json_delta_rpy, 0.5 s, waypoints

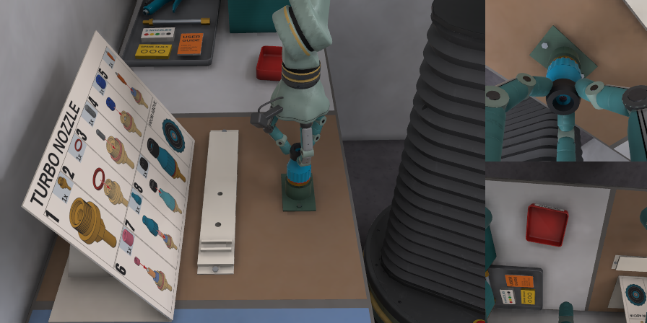R 445 81 1057, 0 0 -100, 0 100 0, 142, tips 0 -82 147, 71 41 147, -71 41 147. L 342 435 886, 0 0 -100, 99 14 0, 26, tips 0 18 145, 19 -12 145, -19 -11 145. Base. Camera 79 1107 1526, 36 -64 -68, -89 -46 -4

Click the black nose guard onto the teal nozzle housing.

{"right": {"position": {"x": -0.3, "y": -1.6, "z": -0.1}}, "left": {"position": {"x": -0.6, "y": -1.7, "z": -18.2}, "rotation": {"roll": 0.0, "pitch": -0.1, "yaw": 0.1}, "grip": 0.23, "thumb": {"thumb_x": 0.0, "thumb_y": -36.0, "thumb_z": -27.0}, "index": {"index_x": -43.0, "index_y": 26.0, "index_z": -41.2}, "middle": {"middle_x": 44.4, "middle_y": 24.8, "middle_z": -43.9}}, "base": {"forward": 0.0, "left": -0.1, "turn_left": 0.0}}
